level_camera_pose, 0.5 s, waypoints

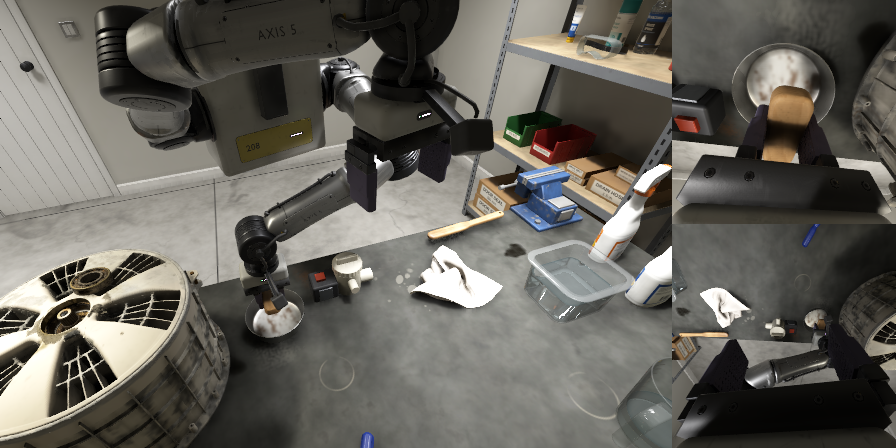R 65 209 336, 0 100 0, -85 0 -53, 94. L -176 593 482, 0 100 0, -96 0 -29, 35. Base. Camera 1468, -3 63 78, 100 5 0
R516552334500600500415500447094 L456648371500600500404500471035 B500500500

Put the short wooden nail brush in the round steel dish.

L456655370500600500404500471000
